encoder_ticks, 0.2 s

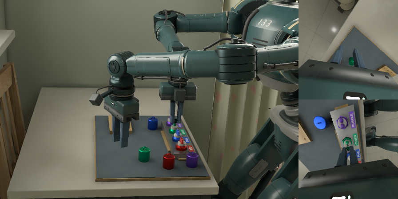R joints 85 20 -100 113 -99 82 4, 346 -20 81, -1 0 -100, -100 1 1, 10. L joints 94 36 -105 80 -84 79 -113, 541 210 116, 0 0 -100, 41 -91 0, 31. Torso joints 351. Base. Camera 625 1305 622, -13 -93 -33, -99 12 5
3014,2276,916,3330,927,2976,2094,10,3122,2458,856,2957,1089,2943,765,31,351,0,0,2048

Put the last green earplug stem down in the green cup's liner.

3008,2275,910,3331,919,2971,2096,8,3122,2458,856,2957,1089,2943,765,31,351,0,0,2048
